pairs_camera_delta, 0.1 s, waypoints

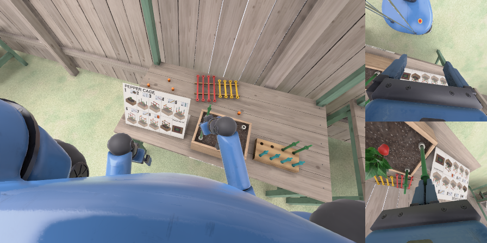R 105 17 789, -21 -1 98, -90 40 -19, 8. L -199 173 716, 0 44 90, -98 -17 9, 94. Base. Camera 1699, 0 -44 -90

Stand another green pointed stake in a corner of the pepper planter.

R: position x=+0 y=+8 z=+17 grip=-8 | L: position x=+0 y=+0 z=+0 | base forward=+0 left=+0 turn_left=+0.0
